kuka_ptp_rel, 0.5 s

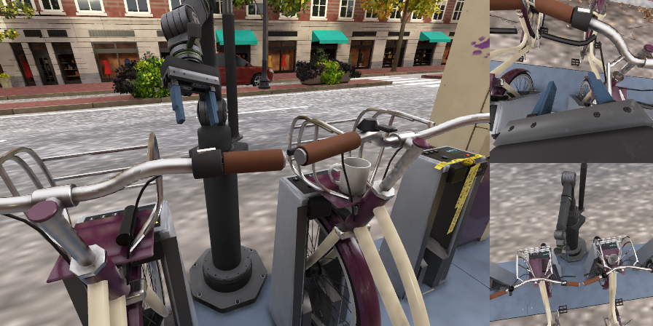R joints -27 10 97 17 37 130, 492 285 326, 45 43 -79, 86 -45 24, 63. Camera 871 581 431, -82 -41 -40, -44 90 -3

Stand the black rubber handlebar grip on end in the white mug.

PTP_REL {A1 15.33, A2 7.06, A3 -12.24, A4 -3.05, A5 21.73, A6 3.56}
GRIP(49.4)
